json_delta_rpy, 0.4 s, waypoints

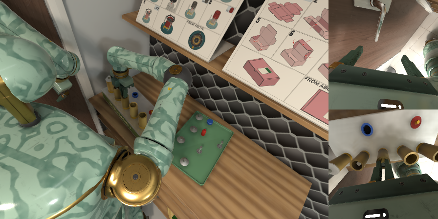R 483 27 170, -1 -1 -100, -43 -90 1, 10. L 310 251 283, 2 67 -74, -25 -72 -65, 110. Base. Camera -32 -308 772, 63 15 -76, 32 -94 8

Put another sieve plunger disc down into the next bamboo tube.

{"right": {"position": {"x": 0.3, "y": 0.2, "z": 0.6}, "rotation": {"roll": 0.0, "pitch": -0.1, "yaw": 0.0}, "grip": 0.20}, "left": {"position": {"x": -0.2, "y": -0.1, "z": 0.1}}, "base": {"forward": -0.1, "left": 0.1, "turn_left": 0.0}}
